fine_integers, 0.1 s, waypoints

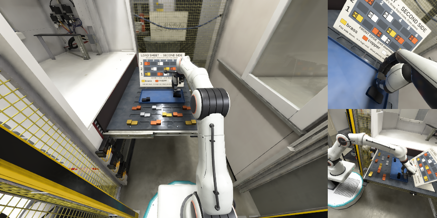R 849 61 63, 2 0 -100, 100 3 2, 23, tips 21 45 176, 34 89 178, 9 90 177, -14 58 84, -30 58 76. Base. Head 0 42. Camera 26 157 562, 74 0 -67, 0 -100 0
84887,6147,6297,21814,22433,230,2346,2096,4497,17599,3398,8935,17792,864,9011,17713,-1392,5834,8382,-3046,5813,7583,0,0,0,20,7316

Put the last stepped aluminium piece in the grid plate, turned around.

80885,7139,9297,24573,19355,12,880,2390,7156,16726,3175,7607,17386,804,7801,17225,-1438,6019,8016,-3025,5900,7323,24,-8,0,55,7283
